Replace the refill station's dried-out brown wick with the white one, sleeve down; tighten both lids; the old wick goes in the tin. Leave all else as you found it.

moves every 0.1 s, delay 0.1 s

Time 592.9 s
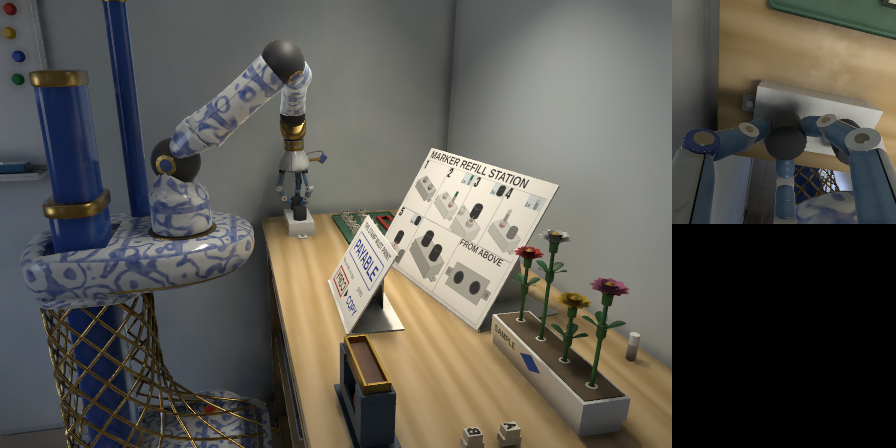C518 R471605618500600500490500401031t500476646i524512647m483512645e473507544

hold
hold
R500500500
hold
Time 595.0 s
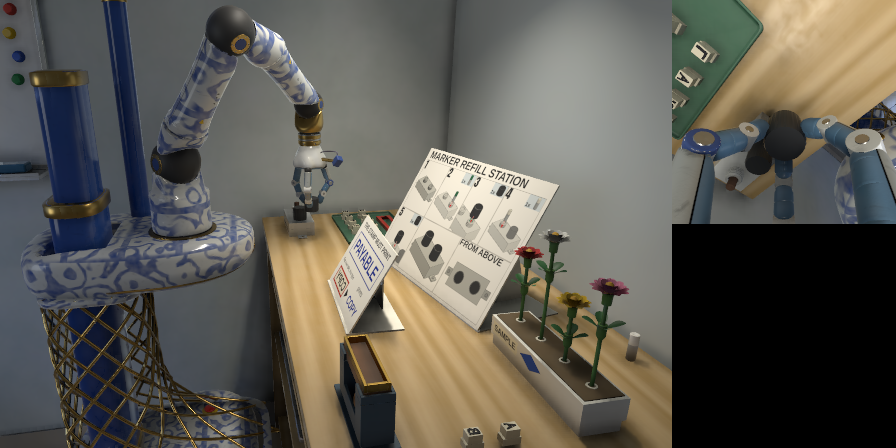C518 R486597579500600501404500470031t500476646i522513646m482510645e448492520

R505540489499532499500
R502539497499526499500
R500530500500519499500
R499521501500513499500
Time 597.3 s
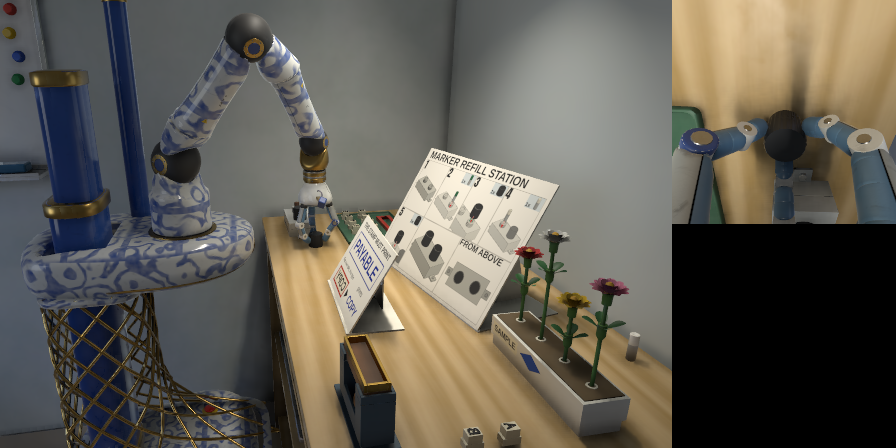C518 R488618574500600500404500529036t500474646i524514647m480512646e458495528

R500495500500504500500t500497500m497501500
R500489500500507500500m496502500
R500479500500514500500
R500469500500521500500t500499500m497502500
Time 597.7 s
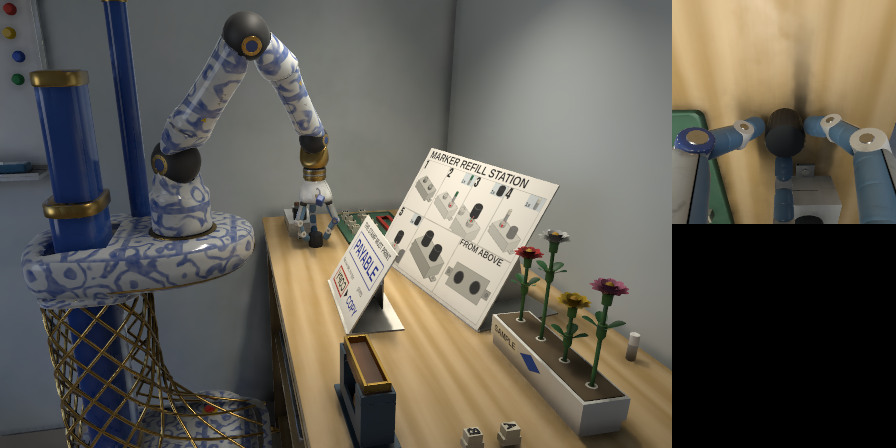C518 R488615574500600500407500538042t500471646i526515647m476513646e453492529

R498464503500527500500
R497464509500531500500m499501501
R493474521500532500500
R488486533501533500500
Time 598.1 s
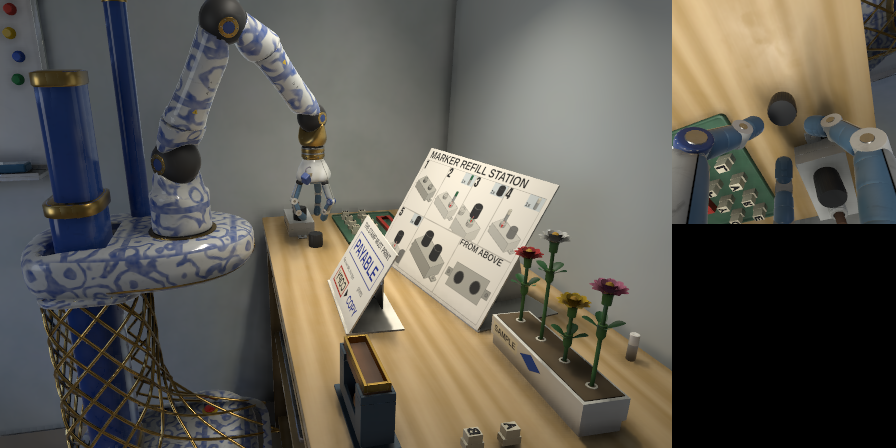C518 R487601576501600500427501568044t500470646i526515647m474515646e443485532

R485494544501535500500
R482498551501537501500
R480500554501538501500
R481500553501537500500
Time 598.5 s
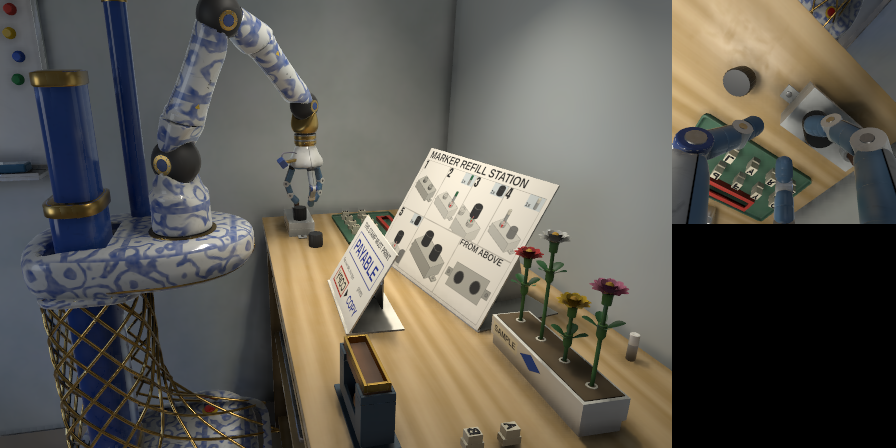C518 R480598594500600500472500596044t500470646i526515647m474515647e441484544

R483501548501535500500
R486503539501530500500
R491508526501524500500
R495511513501517500500
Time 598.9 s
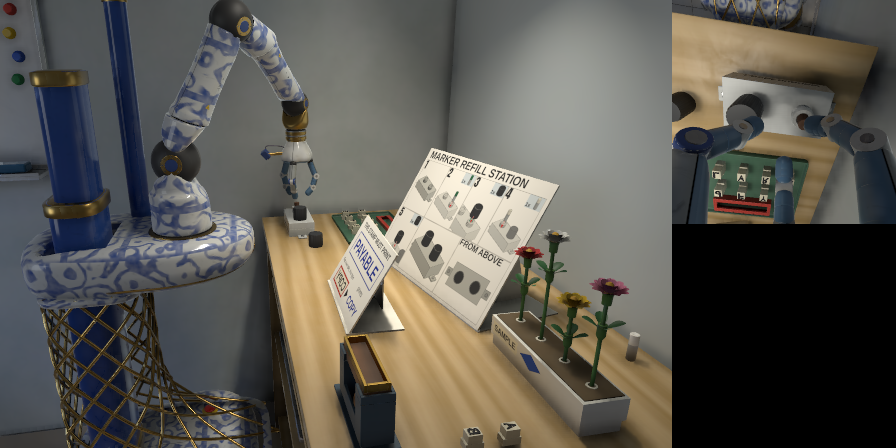C518 R472599616500600499527501596044t500470646i526515647m474515647e445487558

R498508504501509500500
hold
hold
hold
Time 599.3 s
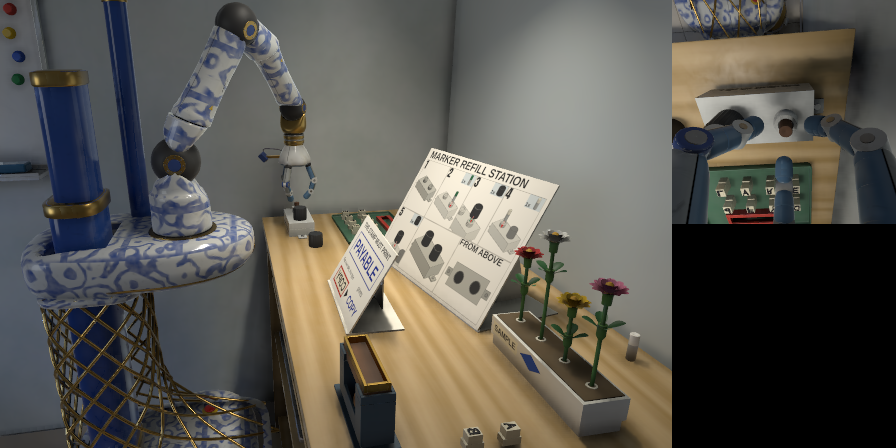C518 R471602618500600500538500592044t500470646i526515647m474515647e446487559

R501507501t500504500i495498500m505497500
R502514502
R502514502t500504500i496497500m505497500
R500511501t500504500i496497500m504498500
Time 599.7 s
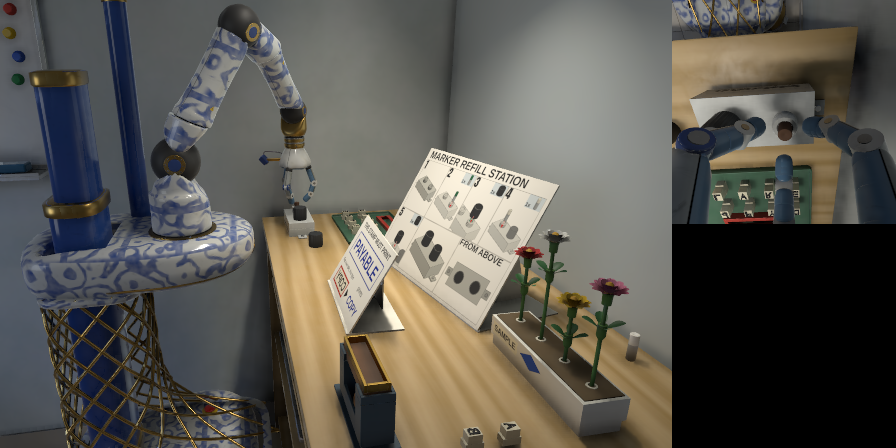C518 R472606618500600500538500592036t500473646i522513647m478513647e449489561

Rt500502500i499499499m501499499
R500502500t500504498i494496497m507496497
Rt500501500i499499500m501499500
Rt500503499i495498499m505497498
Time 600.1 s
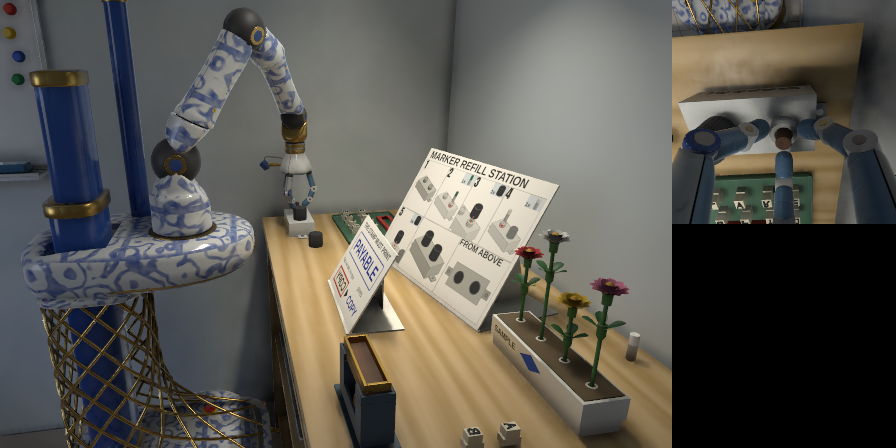C518 R472608619500600500538500592027t500477645i519510645m482510645e450490562

Rt500499501i501501501m499500501
Rt500503501i497499501m503498501
Ri498499501
Rt500504501i497498501m503498501
Rt500505500i496498500m505498500
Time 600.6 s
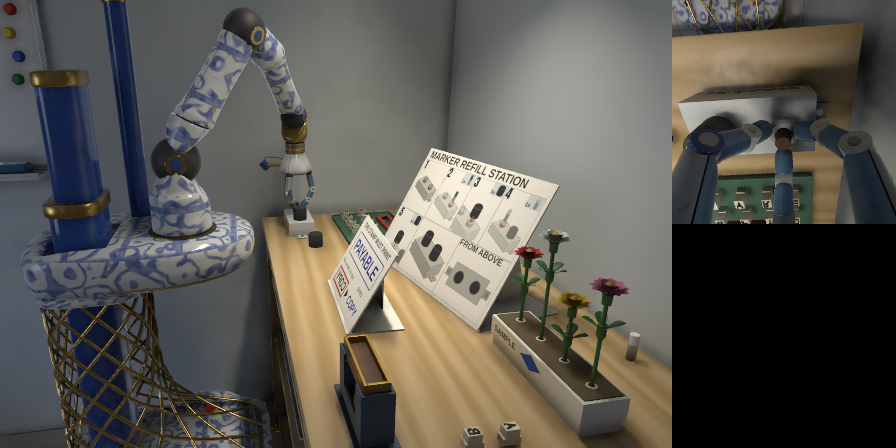C518 R472608619500600500538500592021t500480647i516509647m485509647e450490562

Rt500505500i496497500m505497500
Rt500506500i495497500m501500500
Rt500505500i499500500
Ri500500499
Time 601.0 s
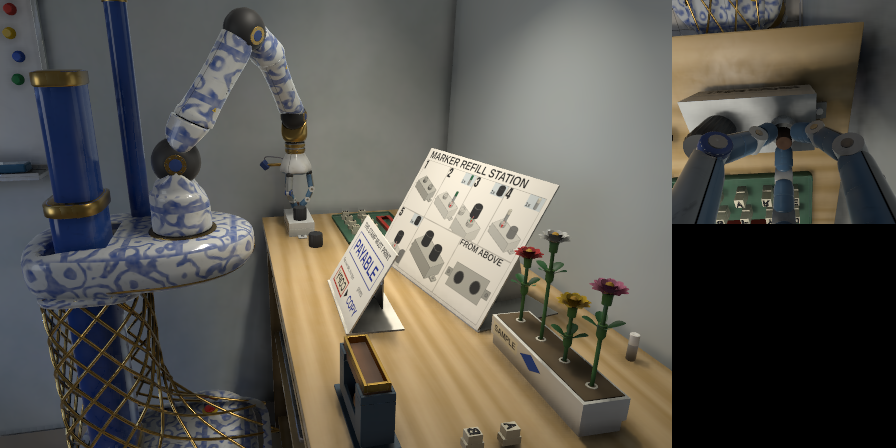C518 R472608619500600500538500592014t500486647i513508648m486508648e450490562

Rt500505497i493495496m509495496
Rt500509495i486492493m515491492
Rt500513492i481489489m520488488
R500499500500501500500
R500491499500504500500
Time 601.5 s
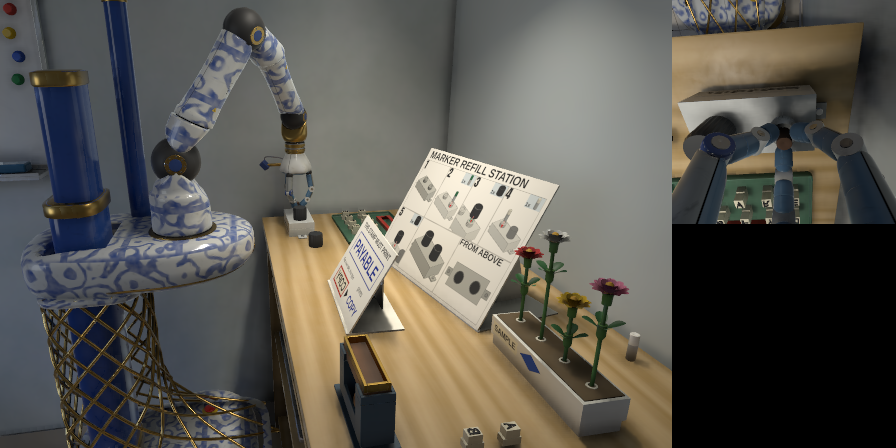C518 R472608619500600500538500592014t500486647i513507647m486508648e450490562

R500482499500507499500
R499477500500509499500t500511494i484491490m517491490
R501476500500510500500
R506471499500514500500
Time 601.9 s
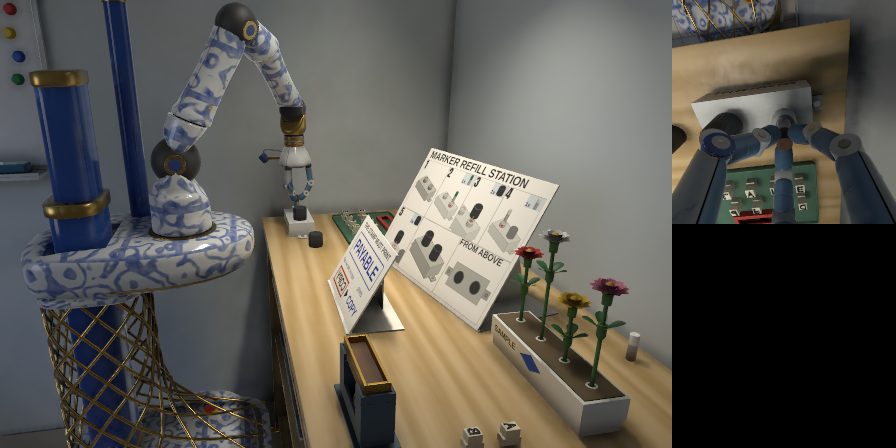C518 R472600619501600500548499587009t500488646i511506646m488506647e444486559

R513468499501519499500
R528475498501523497500
R544484496502525495500
R556493495503526494500e517507499
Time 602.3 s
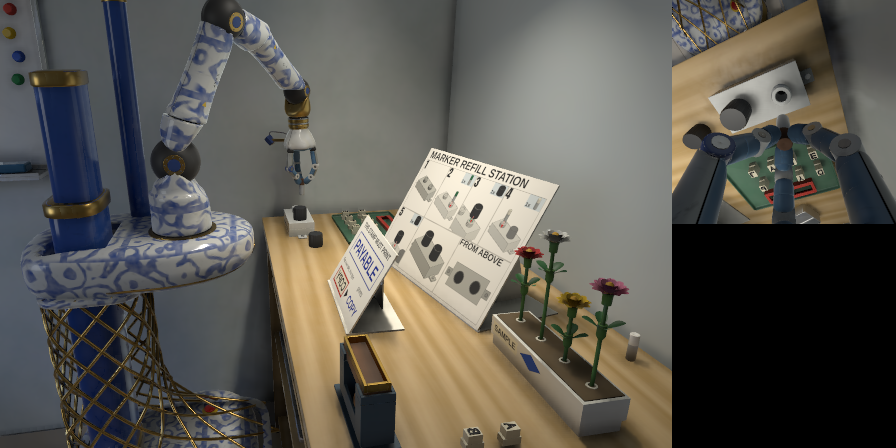C518 R478589618503600501569497573009t500488646i511506646m489506647e440484558

R561498494504526493500e523511501
R563501494505526492500
R563501495505526492500
R564501495506526492500
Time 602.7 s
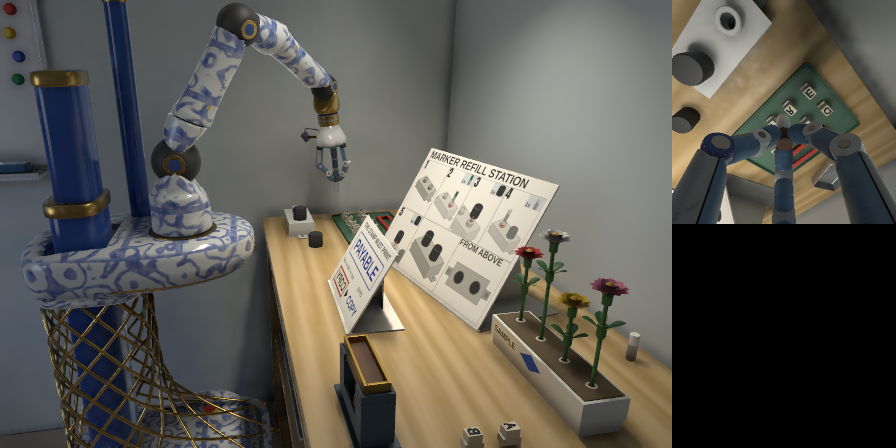C518 R508588616514599504592485535009t500488646i511506646m489506647e451490559

R564502494507526492500
R563504494508526492500
R562507495509526492500
R561513496510526492500
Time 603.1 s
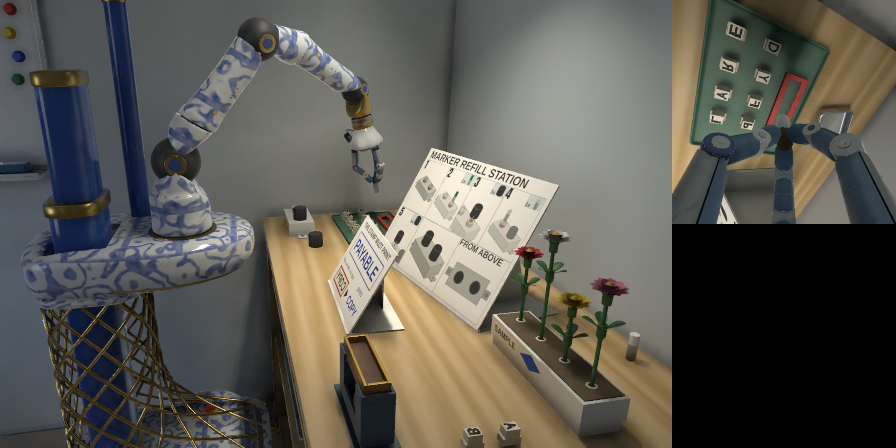C518 R536589614525597506597475495009t500488646i511506646m489506647e462499563

R560518496510526492500
R556522496510523492500
R549523498510520493500
R537519498508516495500
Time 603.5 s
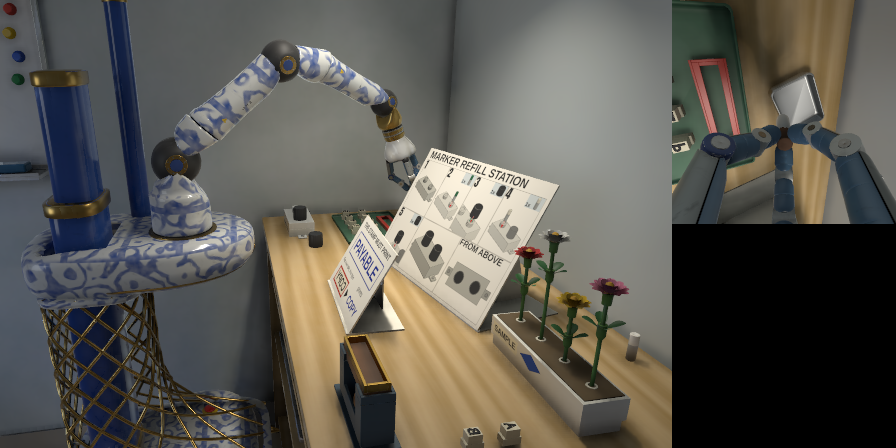C518 R561597613536593508585471456009t500488646i511506646m489506647e474512568

R524513499505510496500
R512507499503505497500
hold
hold
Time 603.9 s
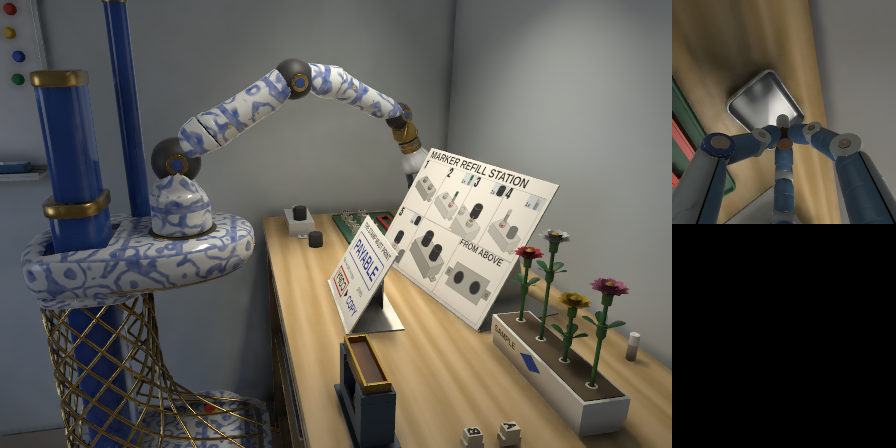C518 R570602612541591509577471443009t500488646i511506646m489506647e477517569

hold
R503508502
R507515503
R507520503i484490490m516490490e509515501
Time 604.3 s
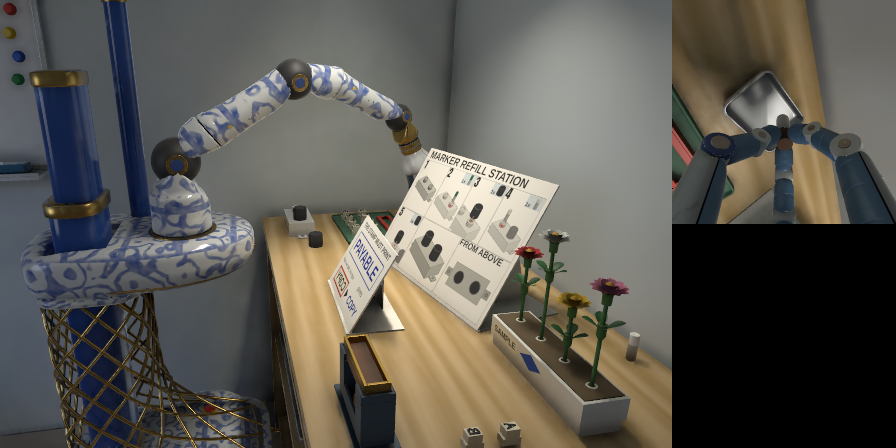C518 R571604613541591509577471443009t500488646i511506646m489506647e478520570

R505521502
R502517501
R500513500
R500506500
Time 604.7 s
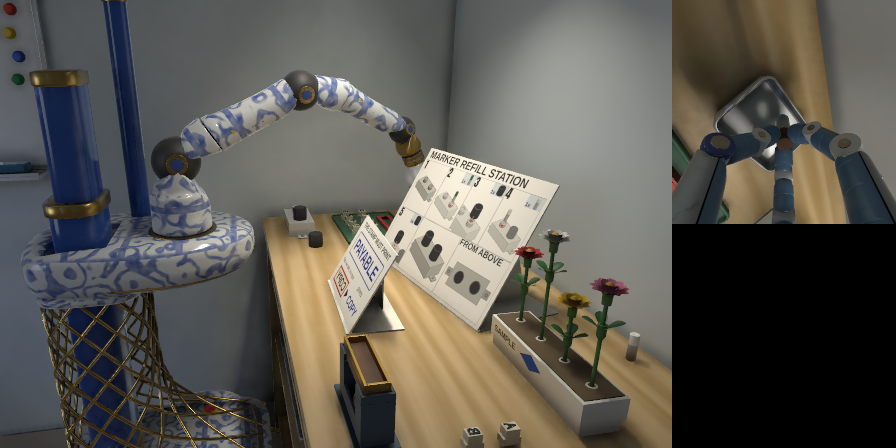C518 R573612613541591509577471443009t500488646i511506646m488506646e481525570

hold
hold
hold
R500500500499499500500t500506497i492495496m508495496
R500500500499498500500t500501500i499500500m501500500
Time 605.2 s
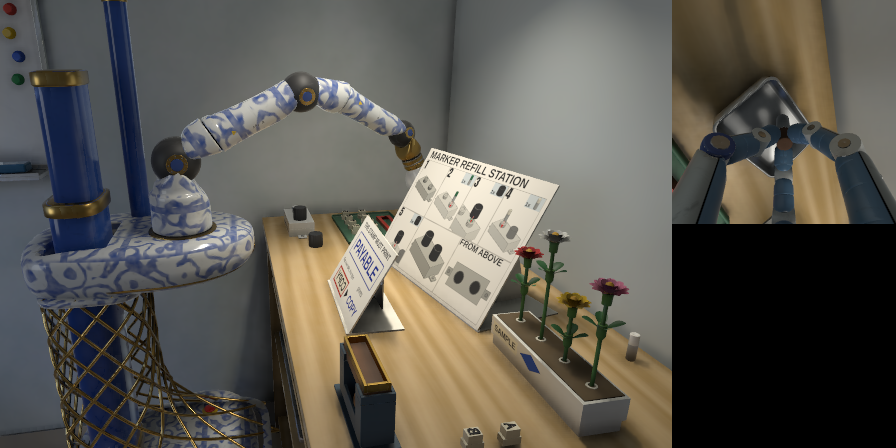C518 R573613613541591509577471443009t500488646i511506646m488506647e481525570

R500500500499498499500t500499500i501500500m499500500
R500499500499498499500t500499500i501501500m499501500
R499499500499498500500t500498499i502501499m498501499
R499499499499498500500t500497499i502501499m498501499
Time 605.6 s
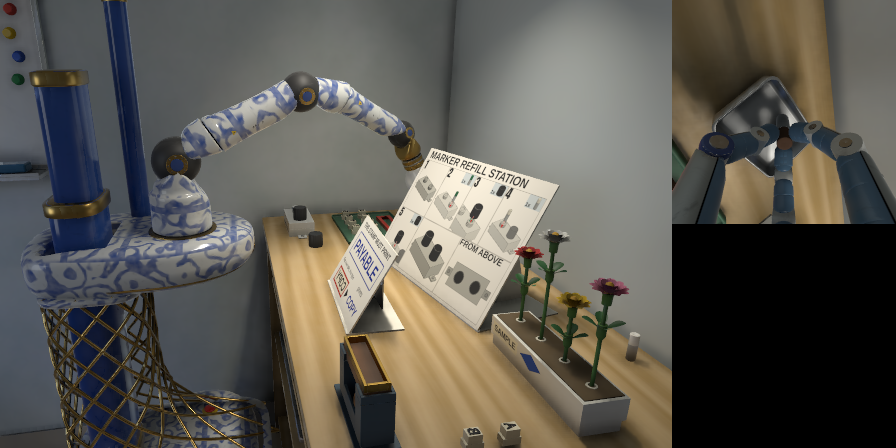C518 R573613614542590509578469446013t500486646i513507647m487507647e481525571

R499496499499498500500t500491500i507505500m492505500
R498490499t500491501i508505500m492505500
R494480499500499500500
R488471497499499501500i503502500
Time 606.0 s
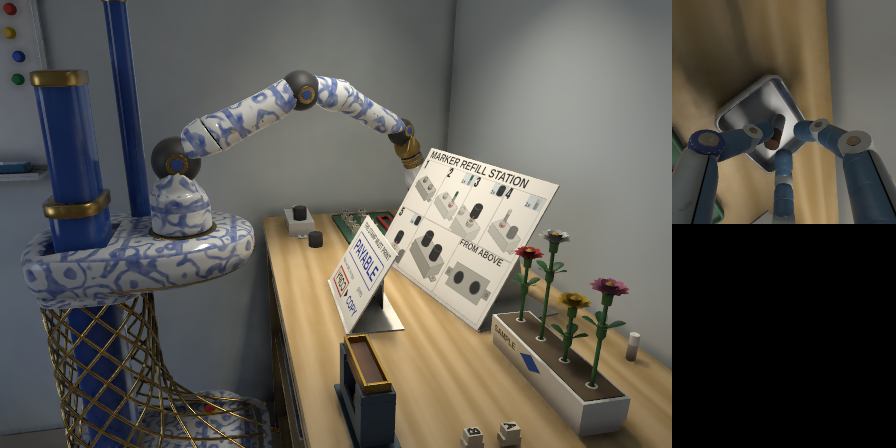C518 R572610613542590509580469449030t500477646i520511646m480511647e479521569

R476463493498498503500m499501500
R464459489498497505500t500499500
R452460485497497507500
R445466483497497509500
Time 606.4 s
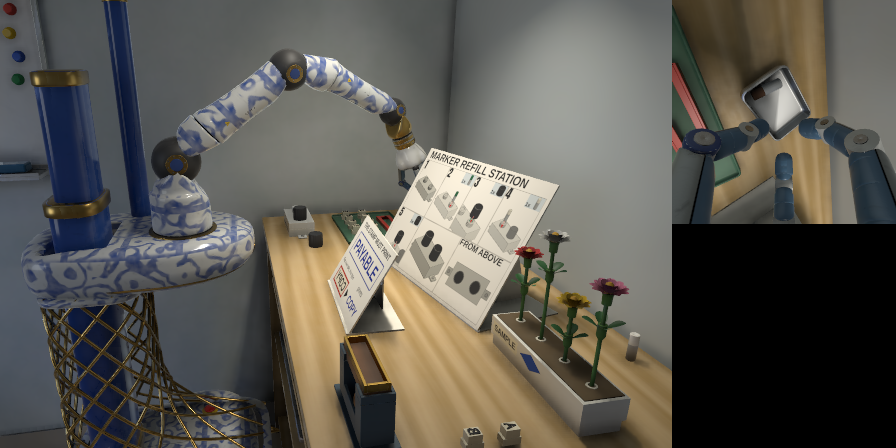C518 R560594610538592509583471452033t500475647i521512646m478513646e468504564

R442469480497497510500
R443470476497497510500
R446471470497497510500
R449473464497496510500
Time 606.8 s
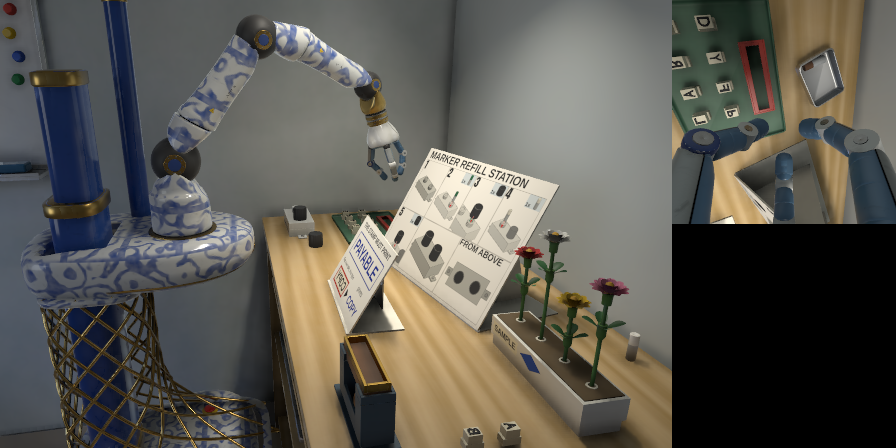C518 R535580600526596506588479458034t500475646i521512646m478513646e450489555

R453476457497496509500
R457478451497497508500
R461481446498497507500
R465483444498497506500
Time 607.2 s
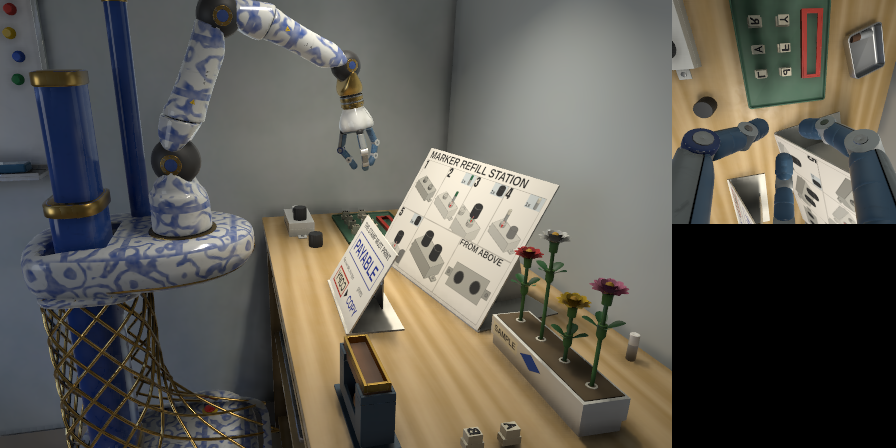C518 R515570580516599504592486463034t500475646i521512646m478513646e431480548

R467484441498497506500
R469485440498496506500
R470486439498496505500
R471486439498497505500
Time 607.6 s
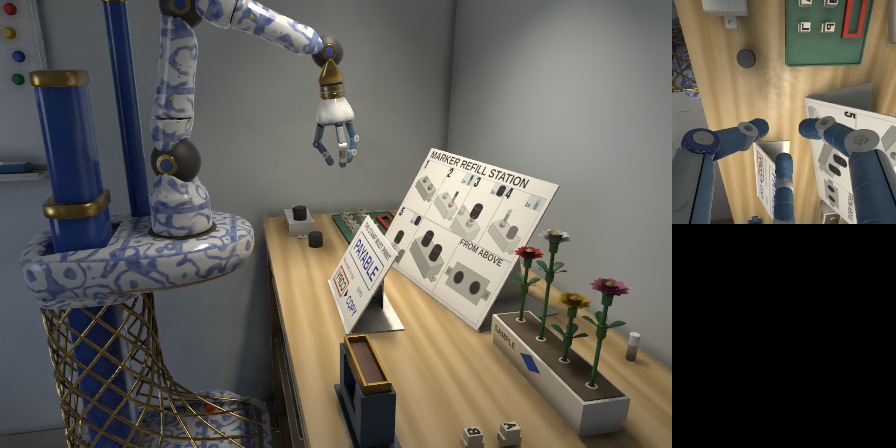C518 R501563554510599503595492469034t500475646i521512646m478513646e415478546

R471486440498497505500
R471486440498497505500
R473487444499497505500
R476488451499497504500
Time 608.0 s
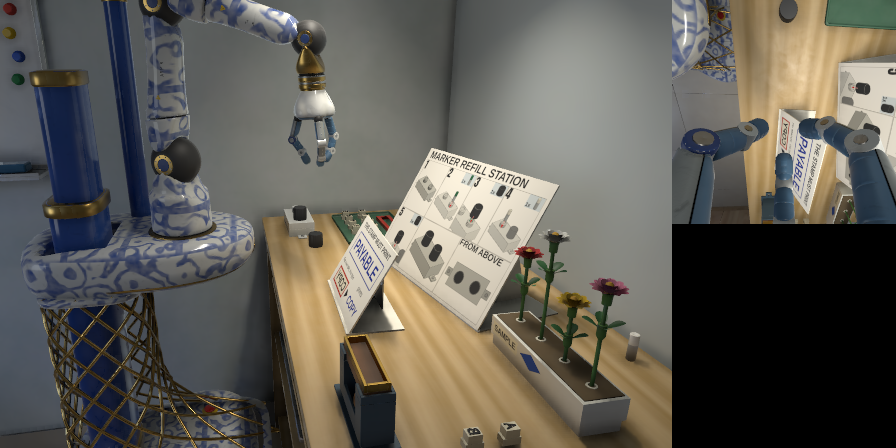C518 R489557528504600501596496474034t500475646i521512646m478513646e408477546

R482492463498498503500
R488494475
R494497487499499502500
R498499495
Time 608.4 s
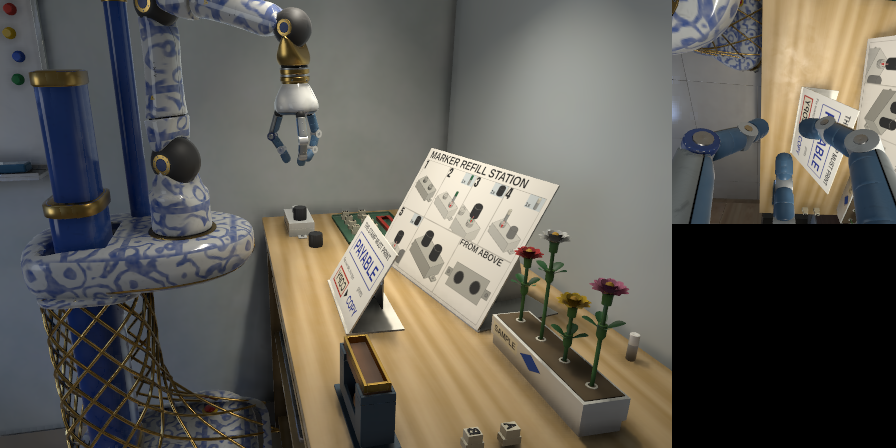C518 R482554514501600500597499476034t500475646i521512646m478513646e408477545

hold
hold
hold
B500498500
B499494500
